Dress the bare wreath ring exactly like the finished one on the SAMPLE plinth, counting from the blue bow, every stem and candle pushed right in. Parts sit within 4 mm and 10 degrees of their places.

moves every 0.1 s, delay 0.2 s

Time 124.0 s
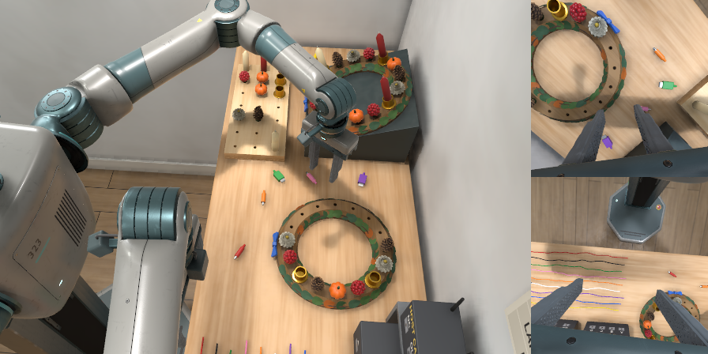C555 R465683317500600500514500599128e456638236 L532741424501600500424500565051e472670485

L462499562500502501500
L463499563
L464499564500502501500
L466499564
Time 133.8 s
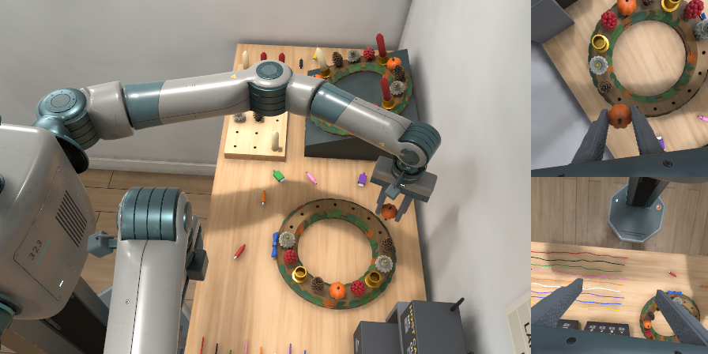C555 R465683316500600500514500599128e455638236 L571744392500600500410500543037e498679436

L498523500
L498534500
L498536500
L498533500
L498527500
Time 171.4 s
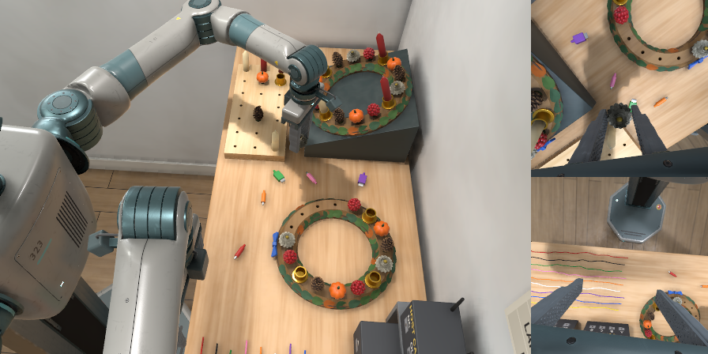C555 R465683317500600500514500599128e455639236 L521738441499600500448499415042e456681500

L544502446500491499500e548500449
L543506448500492499500
L535513457
L525518468
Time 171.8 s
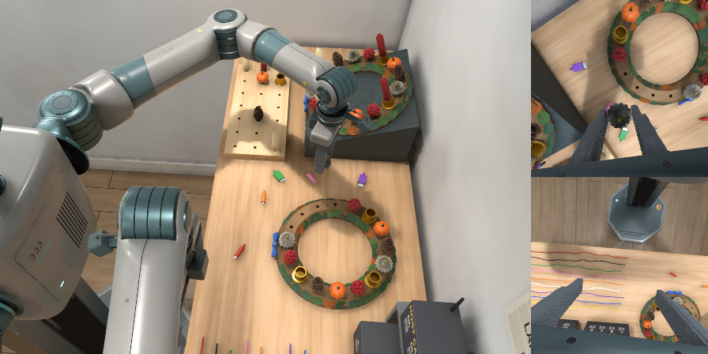C555 R465683317500600500514500599128e455639236 L535738424499600500457499410042e473681485

L514516482
hold
L501503497
L499500499
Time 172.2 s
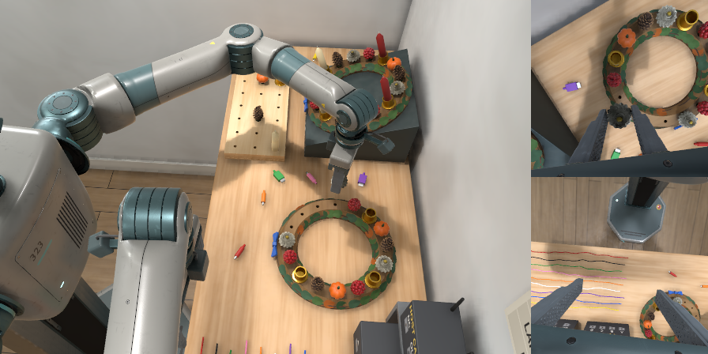C555 R465683316500600500514500599128e455639236 L543743415499600500460500408042e482683473

hold
hold
L499511499
L498523499
L498534499
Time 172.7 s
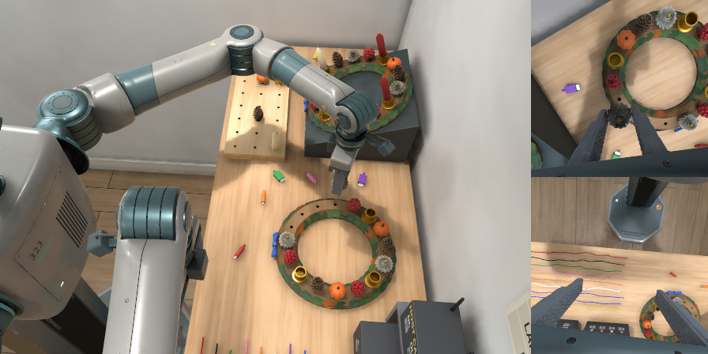C555 R465683317500600500514500599128e455639236 L544744414500600500460500408042e482683473

L498537500
L499533500
L499528500
L499521500
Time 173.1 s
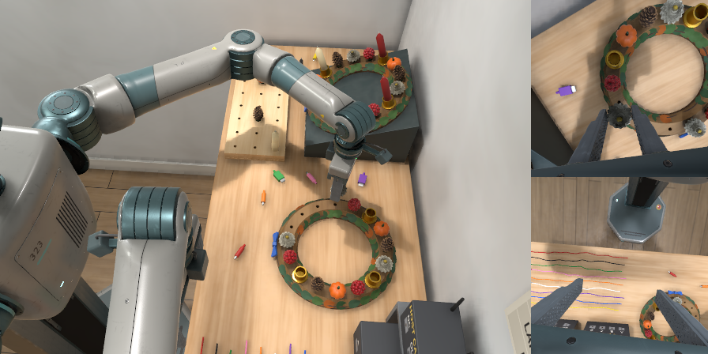C555 R465683317500600500514500599128e455639236 L544752414500600500460500408042e482687473

L498516499
L498509499
hold
hold
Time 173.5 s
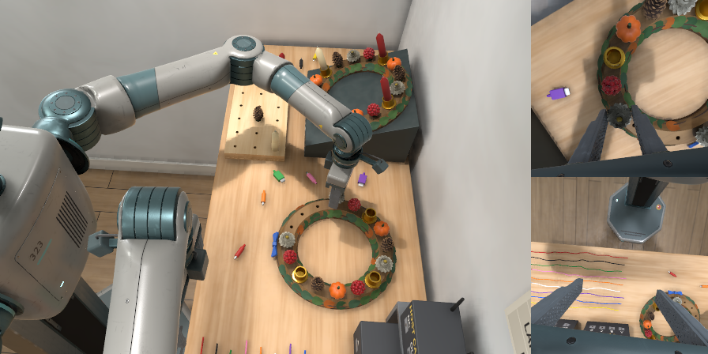C555 R465683317500600500514500599128e455639236 L544761414500600500460500408042e481691473

hold
L499500500
hold
L499502499
L499507499
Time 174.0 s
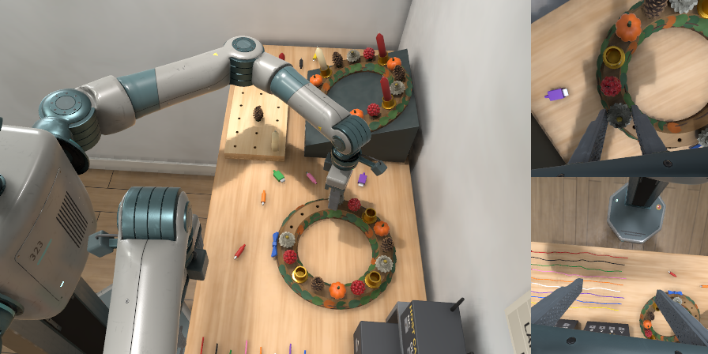C555 R465683316500600500514500599128e455639236 L544762414500600500460500408042e481692473

L499511499
L499512500
L499509500
hold
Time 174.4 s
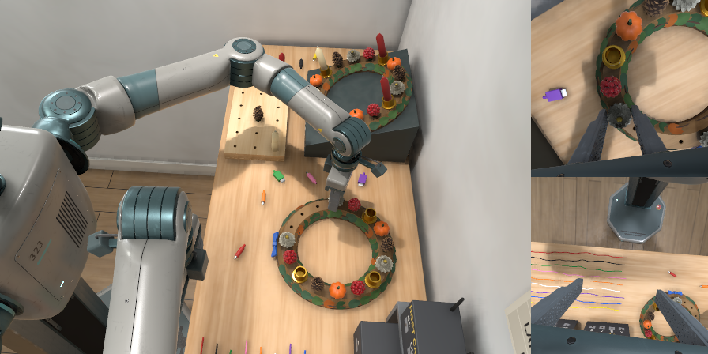C555 R465683317500600500514500599128e455639236 L544763414500600500460500408042e481693472

hold
hold
hold
L498501499500500500514
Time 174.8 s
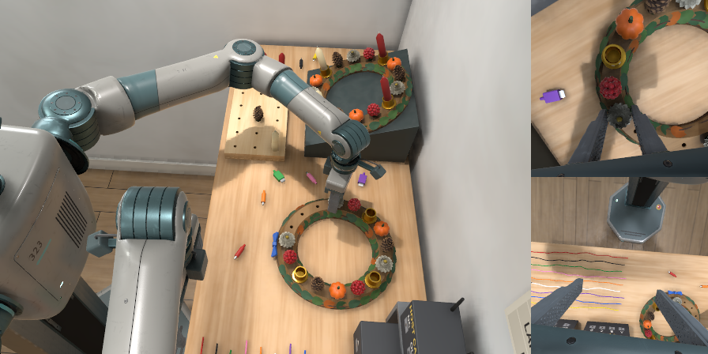C555 R465683316500600500514500599128e455639236 L544766414500600500460500408042e481694472

L498499499500500500511
hold
L499495500
L498487500
L498477501
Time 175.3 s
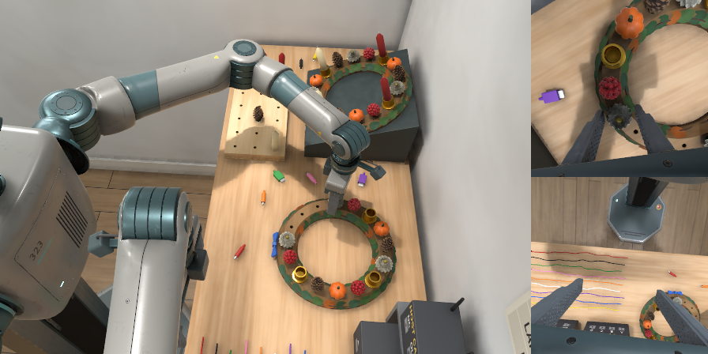C555 R465683317500600500514500599128e455639236 L544766414500600500460500408053e481694472

L493462505
L487451511500499500500
L476450522500495500500
L467455532500491500500
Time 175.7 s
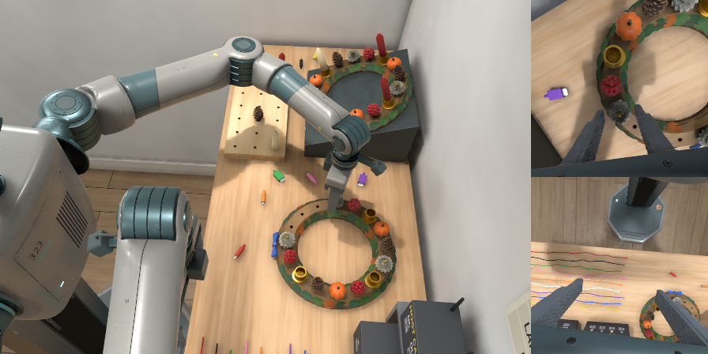C555 R465683317500600500514500599128e455639236 L543761414500600499460500408053e481692473

L460466541500488500500e467482541
L456474546500486501500
L455483550500486501500
L455488552500486501500
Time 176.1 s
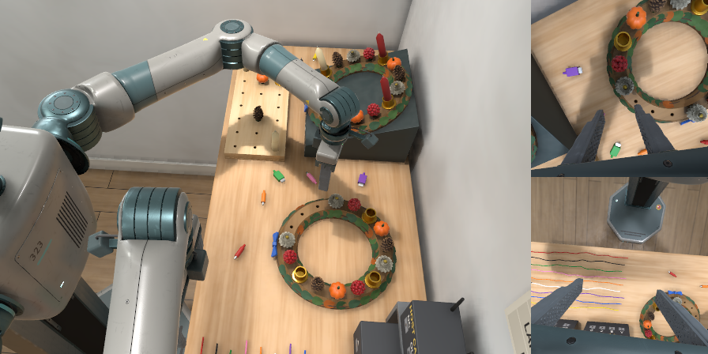C555 R465683316500600500514500599128e455639236 L535746423501600499467500406053e474685483

L455493554500486501500
L456495554500486501500
L457497555500485501500
L459498556501485501500
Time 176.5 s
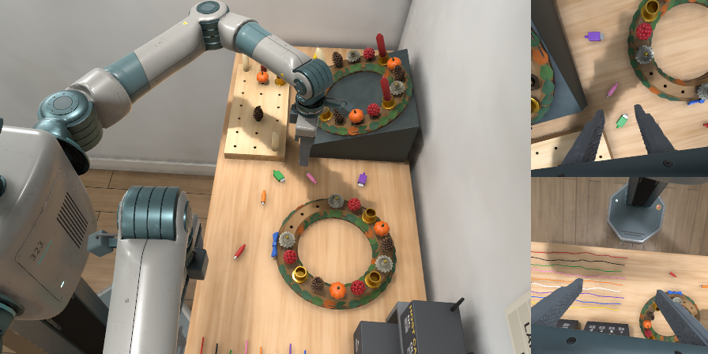C555 R465683317500600500514500599128e455639236 L521742439501600499481500402053e459683498

L461499557501485501500
L462499558501486501500
L464499559500486501500
L465499560500486500500
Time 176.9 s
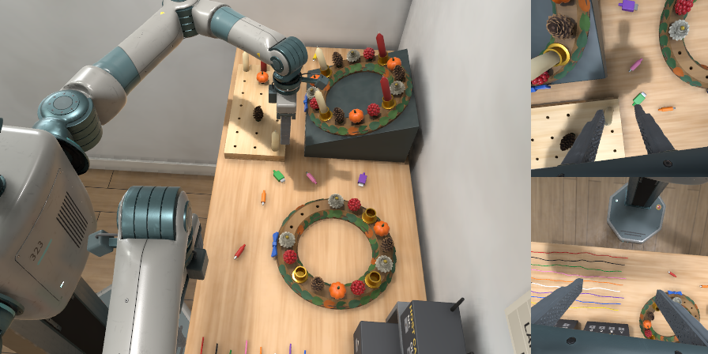C555 R465683317500600500514500599128e455639236 L508741457500600500498500400053e441682509

L467499561500486500500
L469500560500487500500
L474505552501490500500
L480509540
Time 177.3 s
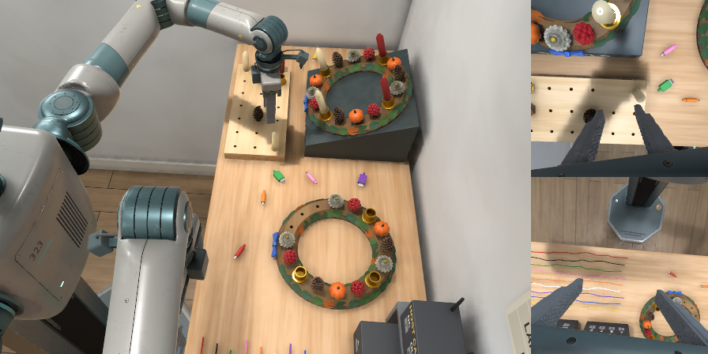C555 R465683317500600500514500599128e455639236 L498741476500600499513499401053e422681516

L487508525
hold
L497501504500500500500
hold
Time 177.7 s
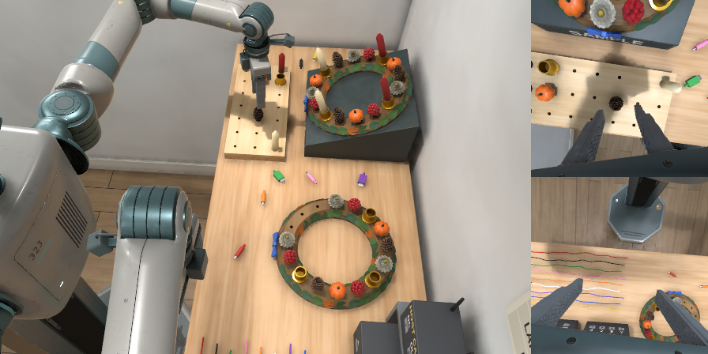C555 R465683317500600500514500599128e455639236 L491744491500600500522500402053e410680519

hold
hold
L499514499500500500494
L498529499
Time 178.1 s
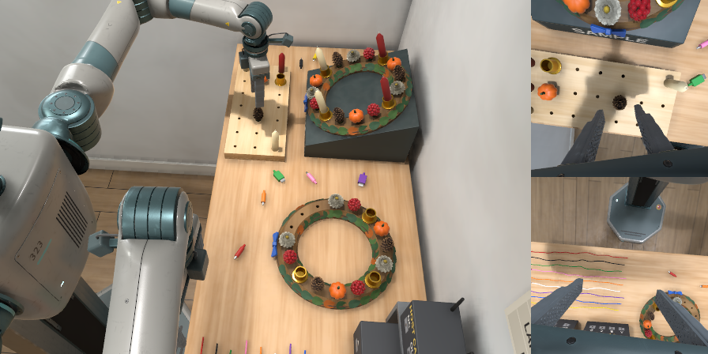C555 R465683317500600500514500599128e455639236 L490744492500600500522500402053e409680519

L498542499
L499545499
L499539499
L499531499
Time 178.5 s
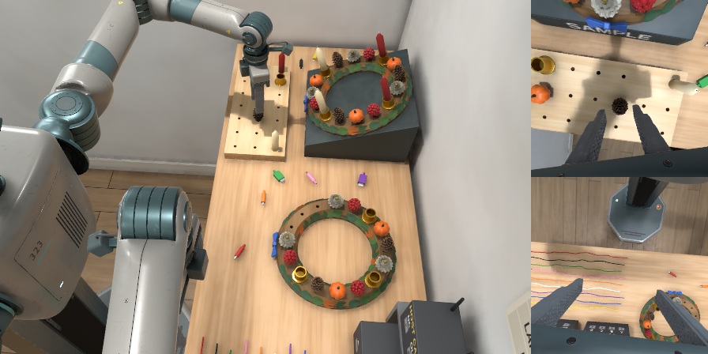C555 R465683317500600500514500599128e455639236 L490751492500600500522500402047e410681519

L498521499
L498513499
hold
L499502499
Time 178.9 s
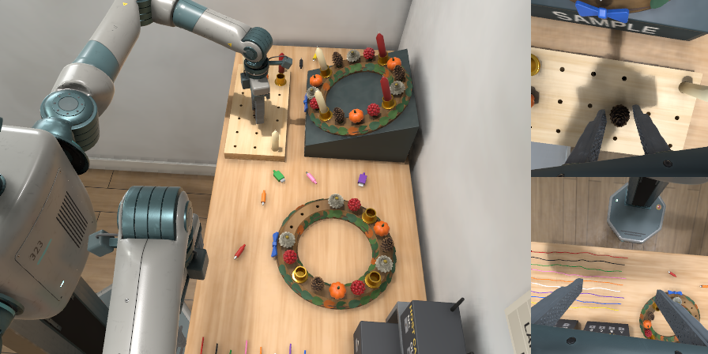C555 R465683317500600500514500599128e455639236 L490764492500600499522500402047e411681519

hold
hold
hold
L499498499500500500494
hold
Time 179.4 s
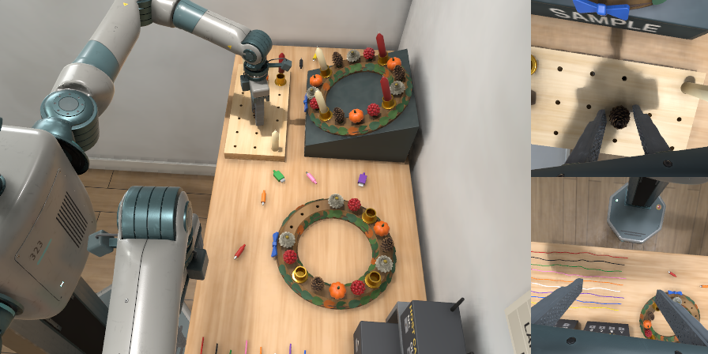C555 R465683317500600500514500599128e455639236 L490765492500600499522499402047e411682519

L499498499500500500494
hold
L499499500500500500494
hold
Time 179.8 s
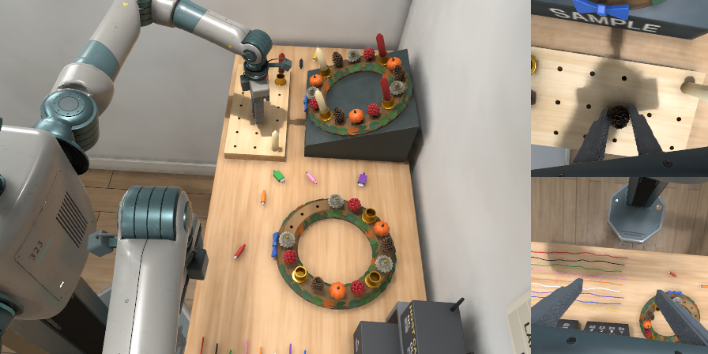C555 R465683317500600500514500599128e455639236 L490765492500600499522499402035e411682519

hold
L499499499
L499499499501500500494
hold
hold
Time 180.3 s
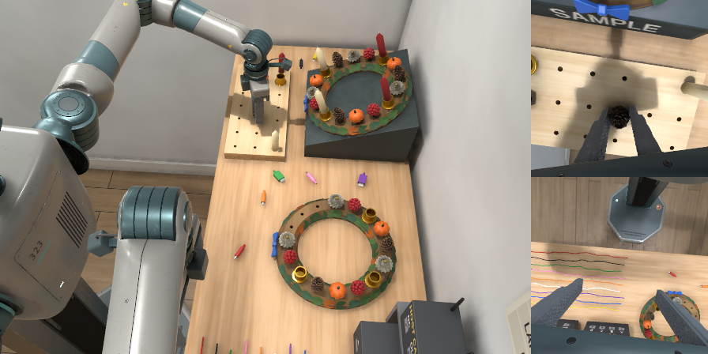C555 R465683317500600500514500599128e455639236 L490765492500600499522499402033e411682519

hold
L499483499
L500465498
L503446492
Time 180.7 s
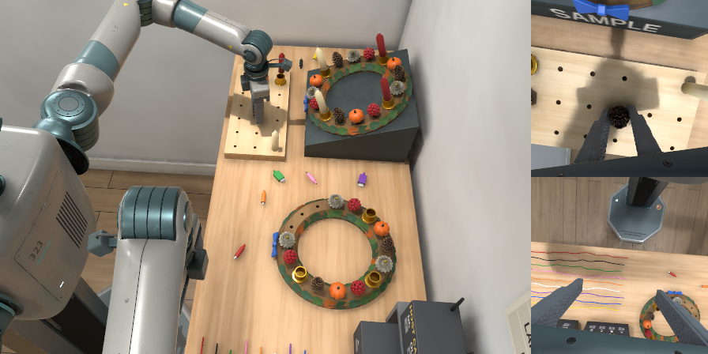C555 R465683317500600500514500599128e455639236 L490765492500600500522500402033e411682519

L507438483
L514441468500498500500
L522449455500495500500
Re502501501 L528461444500493500500e554499486
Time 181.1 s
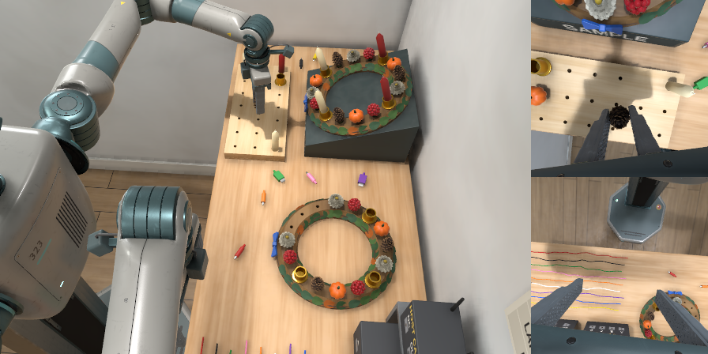C555 R465683317500600500514500599128e455639236 L492749489500600500522500402033e411681519

L531471437500492501500
L532479434500492500500
L533485432500492500500
L533490431500492500500
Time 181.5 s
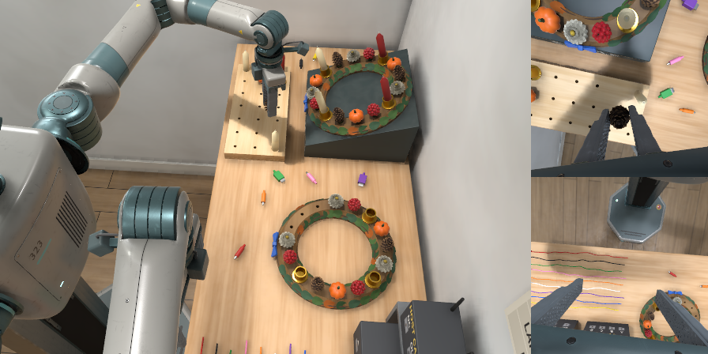C555 R465683317500600500514500599128e455639236 L501737472500600500529500404033e425681515

L534494431500492500500
L534497431500492500500
Re501501501 L534498430499492499500e561498459
L534499430499492499500
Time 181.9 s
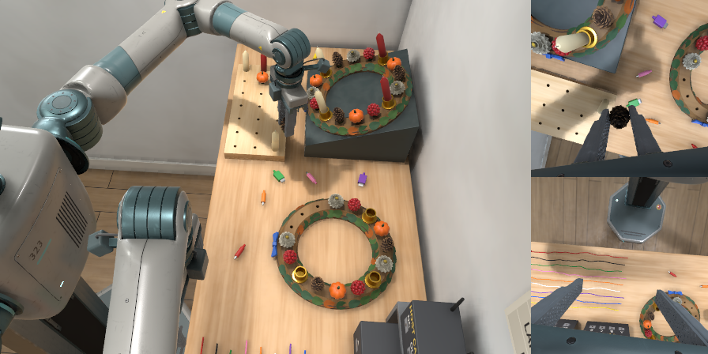C555 R465683317500600500514500599128e455639236 L512734451499600500537501407033e446681507

L534501430500492499500
L533507432500492499500
L532514435500492499500
L525522449
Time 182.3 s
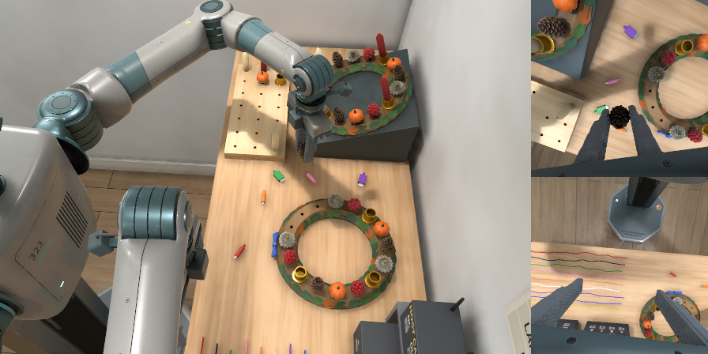C555 R465683317500600500514500599128e455639236 L521735432499600500544500410033e464680493

L516525465
L508520481
L502511492
hold
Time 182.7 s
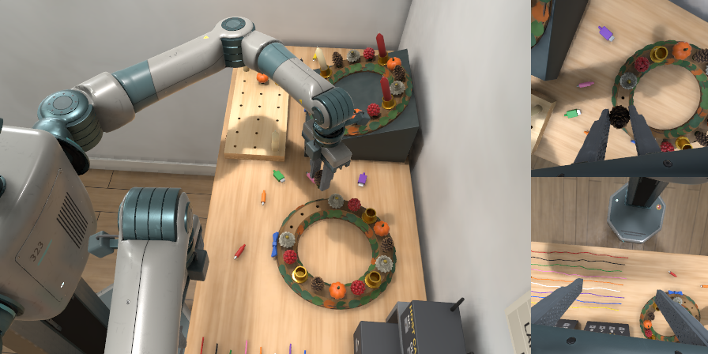C555 R465683316500600500514500599128e455639236 L531740414499600500550501414033e477683480

hold
hold
hold
L499510499
L499522499
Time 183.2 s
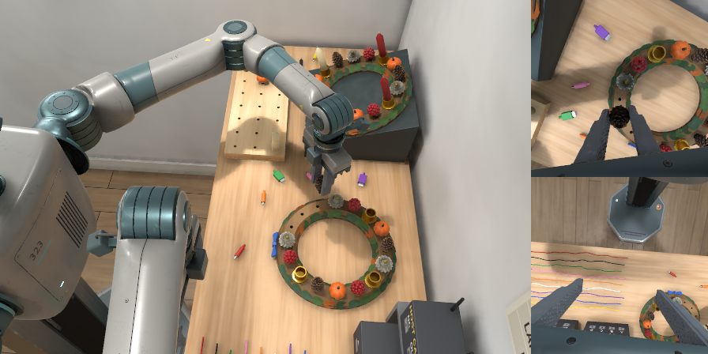C555 R465683317500600500514500599128e455639236 L531744412500600500550500414033e478684478

L498532499
L499534499
L499531499
L499526499
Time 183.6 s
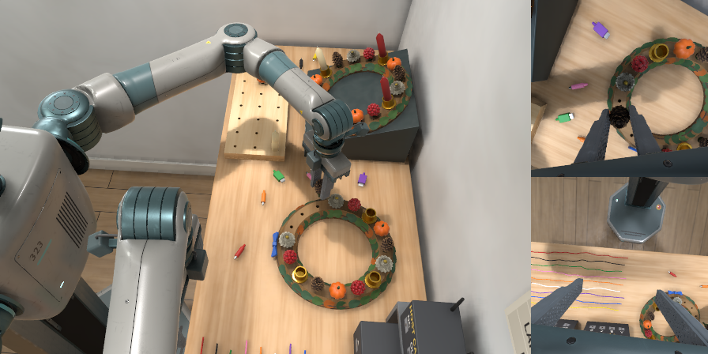C555 R465683316500600500514500599128e455639236 L531749412500600500550500414033e478687478

L499521500
L499516500e501505498
L498510500
hold
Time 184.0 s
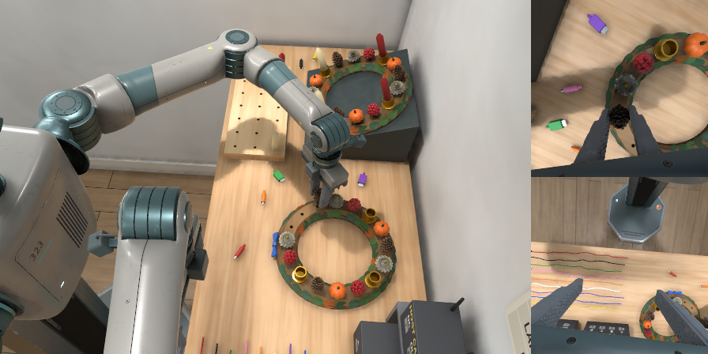C555 R465683317500600500514500599128e455639236 L532758412500600500550500414033e478691478

L499501499
hold
hold
hold
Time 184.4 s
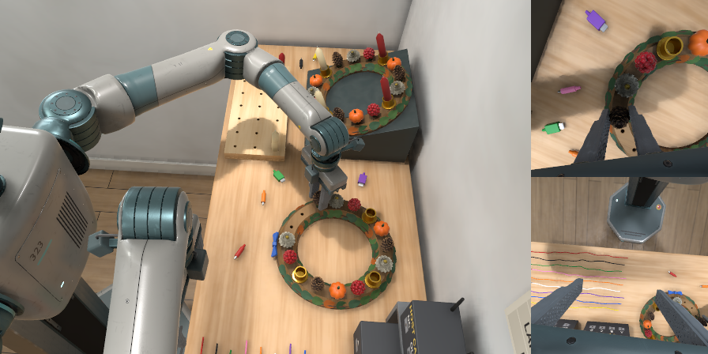C555 R465683317500600500514500599128e455639236 L531761412500600500550500414033e477692478

L499504500
L499509500
L498512500
L499511499
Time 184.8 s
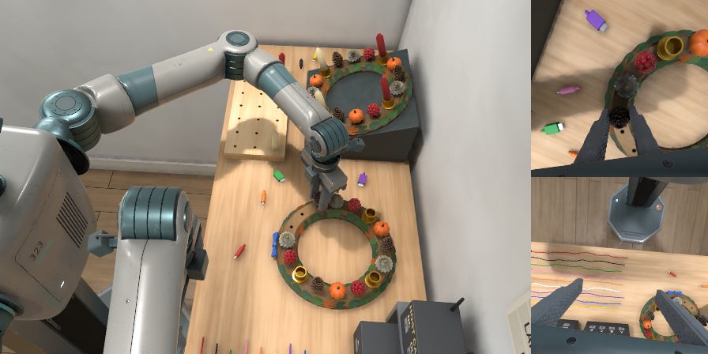C555 R465683317500600500514500599128e455639236 L531762412500600500550500414033e477692478

L499507499
hold
hold
hold
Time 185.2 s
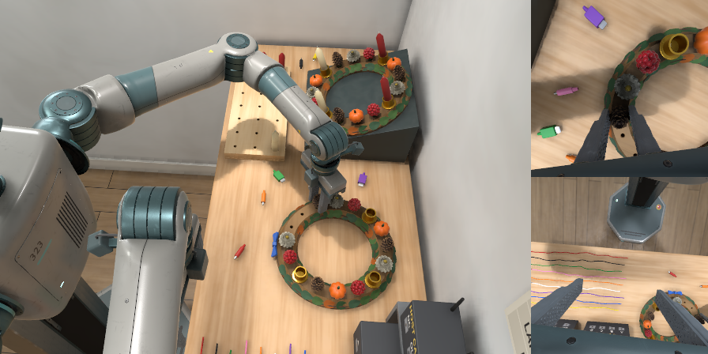C555 R465683317500600500514500599128e455639236 L531765412500600500550500414033e477693478

L499501499500500500515
L499499499500500500511
hold
L498495500
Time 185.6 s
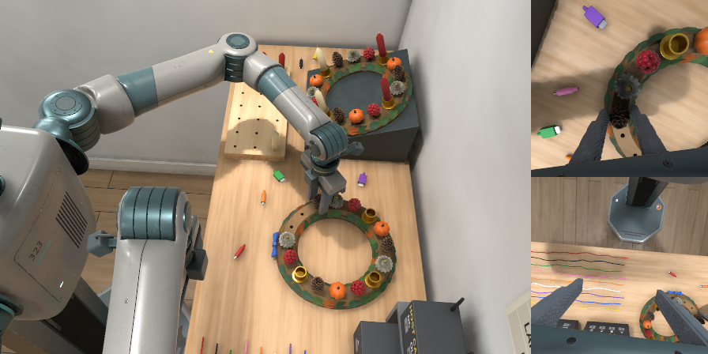C555 R465683317500600500514500599128e455639236 L531765412500600500550500414048e477694478

L498487500
L498476500
L499459500
L497446503500498500500
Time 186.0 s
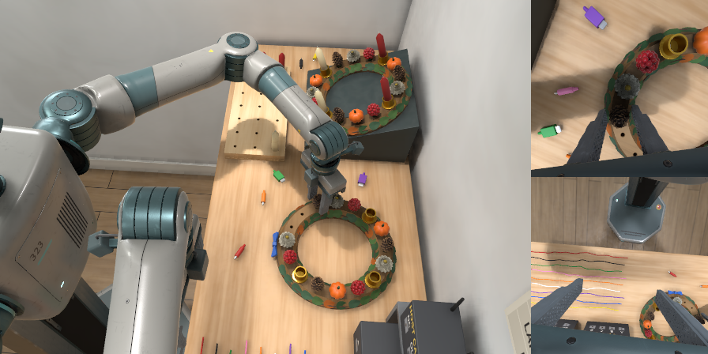C555 R465683317500600500514500599128e455639236 L531764412500600500550500414044e477693478

L488445515500492500500
L478451529500484500500
L469466543500478501500
L465478553500475501500
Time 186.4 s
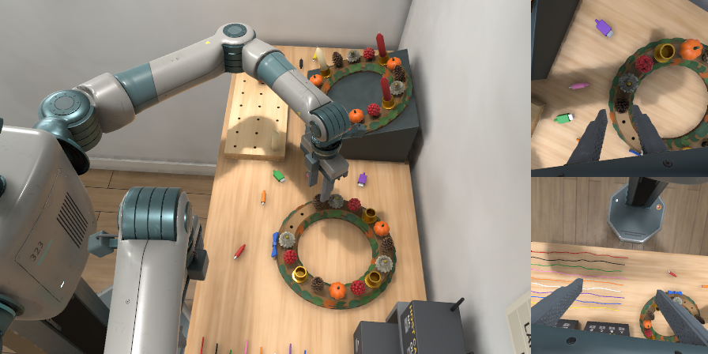C555 R465683316500600500514500599128e455639236 L530748414501600500554500416044e477687480

L463489558500474501500
L465494561500473500500e451493543
L467497562500473500500
L469498564500473501500
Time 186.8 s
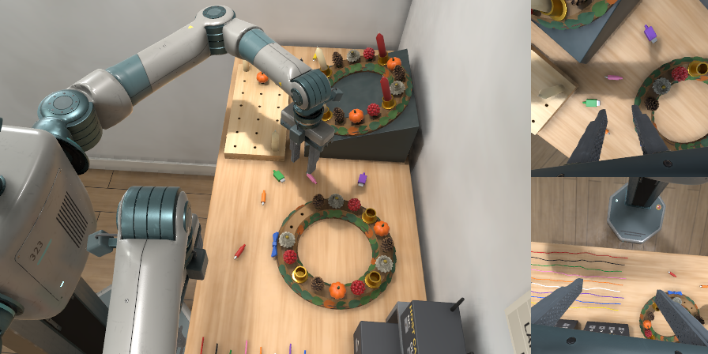C555 R465683317500600500514500599128e455639236 L520742431501600500574499433044e465684492

L472499565500474501500
L475499566500474501500
L478499567501474500500
L481499568501474500500
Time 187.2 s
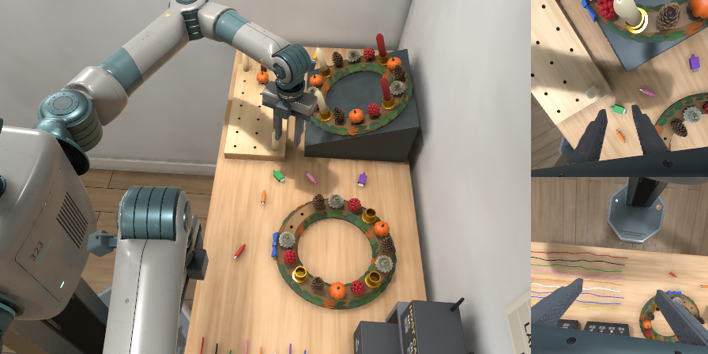C555 R465683317500600500514500599128e455639236 L511741451500600499591499458044e448682505

L484499569501474500500
L487499569500474500500
L490498570500473500500
L493498570500473500500
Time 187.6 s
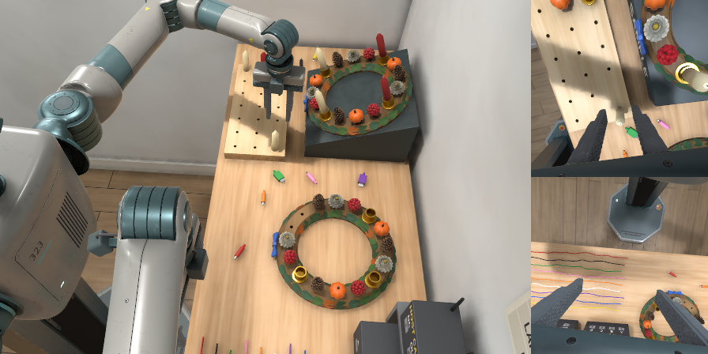C555 R465683317500600500514500599128e455639236 L505741473500600500599499485044e432682513

L497499571501473500500
L500499571501474500500
L503499570501474500500
L505498570501474500500
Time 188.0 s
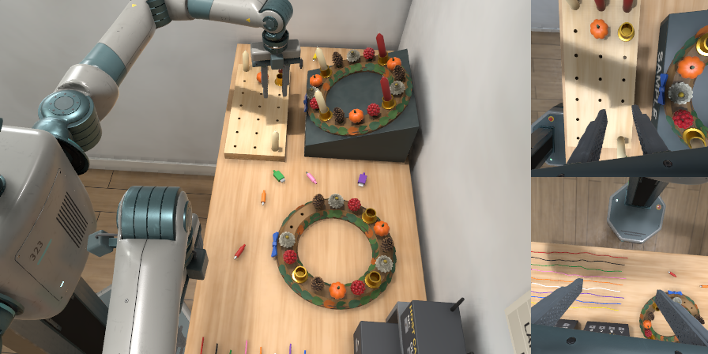C555 R465683317500600500514500599128e455639236 L503741493500600499599500511044e421681517

L508499570501474500500
L510501567501474500500e515499496
L510505557501474500500e517500495
L509509544501475500500e517500496
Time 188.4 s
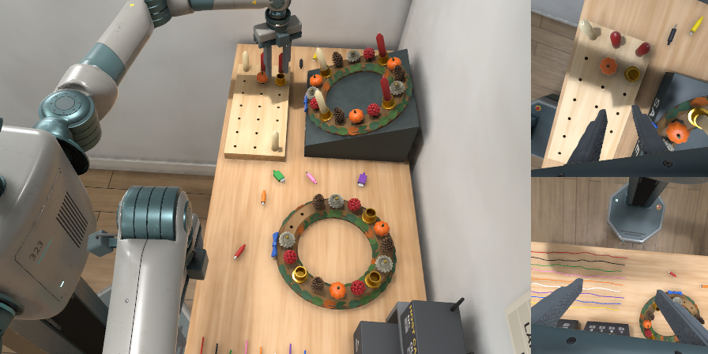C555 R465683317500600500514500599128e455639236 L505741518500600499591500542044e420681517

L506508527502481500500
hold
hold
hold
